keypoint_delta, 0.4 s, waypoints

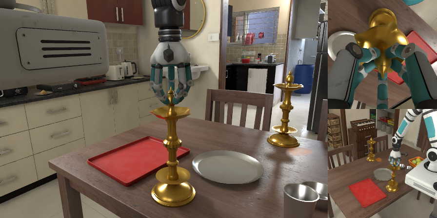R 17 131 628, 1 100 0, -54 0 84, 25, tips 0 -20 146, 20 -6 146, 13 17 146, -12 17 146, -19 -6 146. Base. Camera 430, -1 25 97, 100 3 0

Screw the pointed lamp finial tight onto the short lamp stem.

R501500499466500510531499493t500509496i490504494m493489493r507492494l508501497
